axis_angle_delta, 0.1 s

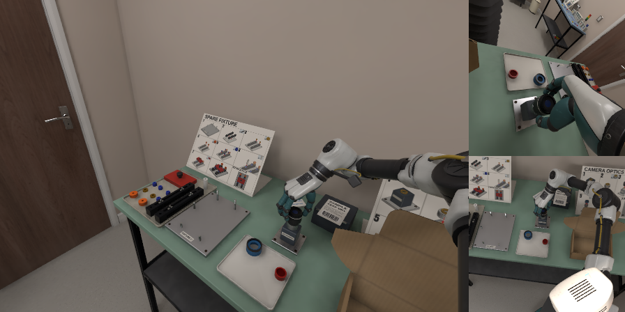R 432 -480 976, 0 0 -100, 30 95 0, 50, tips 15 14 124, 24 79 125, 6 79 125, -10 41 64, -22 40 58. Base. Camera 112 -53 1419, 76 -46 -45, -50 -86 4

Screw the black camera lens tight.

position: 0.1 0.0 0.0; rotation: -0.02 0.02 1.00 16.0; thumb: 0.0 0.0 0.0; index: 0.0 0.0 0.0; middle: 0.0 0.0 0.0; ring: 0.0 0.0 0.2; little: 0.1 0.0 0.1
base: 0.0 0.0 0.0
